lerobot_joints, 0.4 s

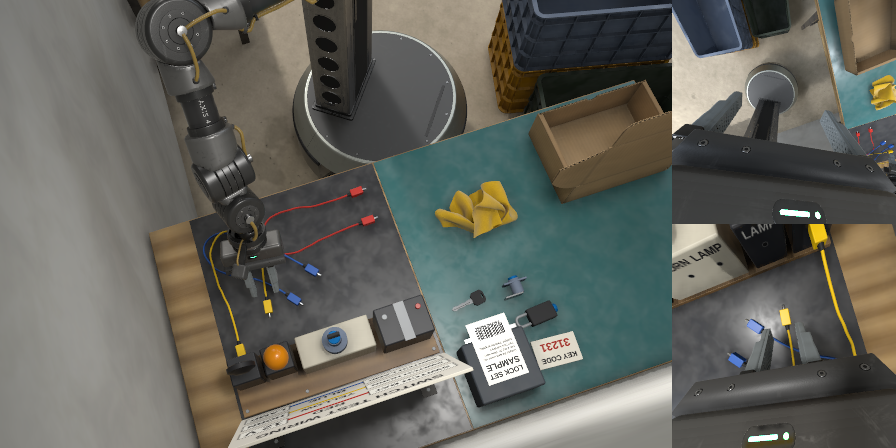R joints 73 132 -121 97 -19 -5 -67, 23 -806 52, 26 -41 -88, -85 -52 -1, 32. L joints 151 -7 -118 104 -35 50 -149, 384 -44 372, 0 0 -100, 0 -100 0, 110. Torso joints 725. Base. Camera 309 -1034 1301, -15 30 -94, 94 34 -4
{"right_j1.pos": 72.9, "right_j2.pos": 132.4, "right_j3.pos": -121.0, "right_j4.pos": 97.2, "right_j5.pos": -18.7, "right_j6.pos": -4.7, "right_j7.pos": -66.9, "right_grip.pos": 29, "left_j1.pos": 151.3, "left_j2.pos": -7.0, "left_j3.pos": -118.2, "left_j4.pos": 104.1, "left_j5.pos": -35.5, "left_j6.pos": 50.0, "left_j7.pos": -148.9, "left_grip.pos": 100, "t1.pos": 724.6, "forward.pos": 0.0, "left.pos": 0.0, "turn_left.pos": 0.0}

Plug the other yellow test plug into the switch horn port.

{"right_j1.pos": 77.6, "right_j2.pos": 127.1, "right_j3.pos": -126.6, "right_j4.pos": 90.0, "right_j5.pos": -17.2, "right_j6.pos": -3.7, "right_j7.pos": -66.8, "right_grip.pos": 29, "left_j1.pos": 151.3, "left_j2.pos": -7.0, "left_j3.pos": -118.2, "left_j4.pos": 104.1, "left_j5.pos": -35.5, "left_j6.pos": 50.0, "left_j7.pos": -148.9, "left_grip.pos": 100, "t1.pos": 724.7, "forward.pos": 0.0, "left.pos": 0.0, "turn_left.pos": 0.0}
